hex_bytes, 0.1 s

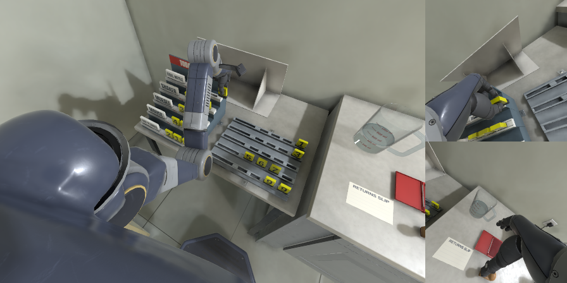R 542 352 158, 0 100 0, 53 0 85, 96, tips 15 -12 123, 21 106 124, 4 106 125, -13 107 122, -28 104 102. L 42 467 564, 2 100 3, -44 3 -90, 0, tips 15 -35 124, 16 -55 126, 6 -45 63, -10 -42 56, -22 -42 51. Base. Head 32 56. Camera 1471, 0 83 56, 100 0 0

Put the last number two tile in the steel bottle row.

8008008008008008000008008008008008008008008008008008008008008008006DC7C579B800800800FFF800800800800800800800800800800800800800800800800800800800800
